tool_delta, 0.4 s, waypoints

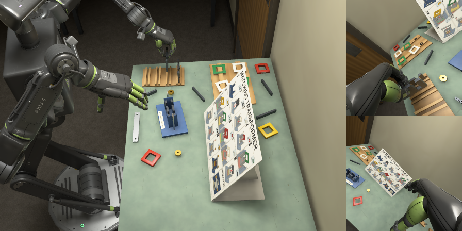R -186 734 659, 0 100 0, 97 0 22, 96, tips 15 -12 123, 21 106 124, 4 106 125, -13 107 122, -28 104 102. L -101 1088 1269, 0 100 0, -100 0 1, 2, tips 15 -39 125, 24 -57 125, 7 -57 125, -9 -41 59, -21 -40 54. Base. Camera 1234, -5 77 64, 100 6 0

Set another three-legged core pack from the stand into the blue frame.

R500501501500500500500 L501500488500500500498t503477490i498510495m499512494r499499498l500499498 B500500500
